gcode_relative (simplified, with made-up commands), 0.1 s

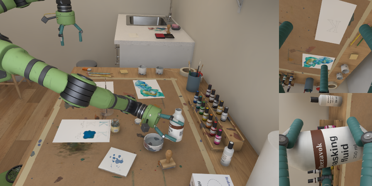R 488 -675 92, 29 -94 -19, -65 -4 -76, 74. L 441 -30 293, 0 0 -100, 0 100 0, 102. Camera -114 -975 622, 66 56 -50, 67 -74 4

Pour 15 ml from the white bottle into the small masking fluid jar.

T1 G91 G1 X-5.4 Y13.7 Z3.7 A-1.3 B1.8 C3.3 S72.6
